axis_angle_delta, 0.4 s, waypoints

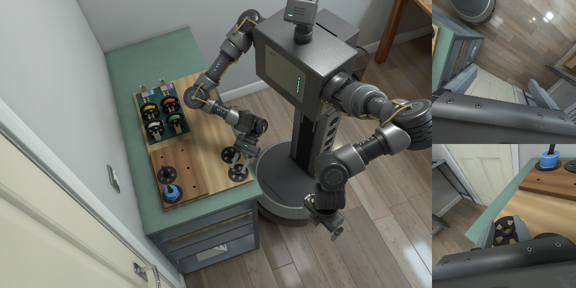R 423 35 64, 81 31 -50, 35 -94 -1, 41. L 439 490 365, 0 0 -100, 0 100 0, 110. Base. Camera 834 691 1500, -24 -48 -84, -79 60 -12

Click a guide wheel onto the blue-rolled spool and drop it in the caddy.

right position: 0.0 -0.1 -2.7; rotation: -0.60 0.54 0.59 0.8
left position: 0.0 0.0 0.0
base: 0.0 0.0 0.0
